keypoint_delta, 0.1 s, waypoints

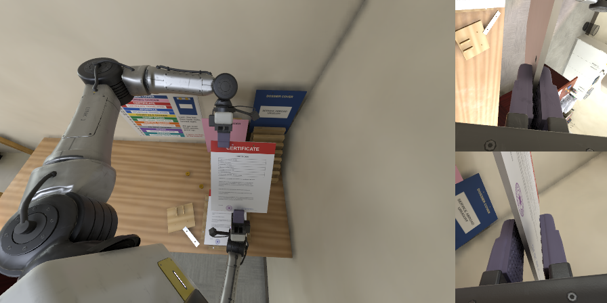R 43 622 75, 3 -71 71, -3 -71 -71, 20. L -13 437 263, -3 71 -70, -3 -70 -71, 4. Base. Head 42 62. Camera 950, 0 88 47, 100 0 0

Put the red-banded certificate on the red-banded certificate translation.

R500500500499487486500515513 L500500500501502502500496496 B500500500 E498500
